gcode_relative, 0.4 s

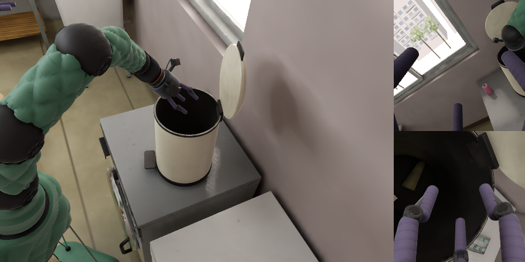R 566 -399 392, 31 -58 -75, 36 -66 66, 58. L 414 46 742, 64 -76 -7, -77 -63 -13, 102. Camera -161 -634 1155, 62 16 -77, 34 -94 8

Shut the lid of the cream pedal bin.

T1 G91 G1 X10.7 Y-12.7 Z63.7 A0.0 B0.1 C-2.4 S18.0
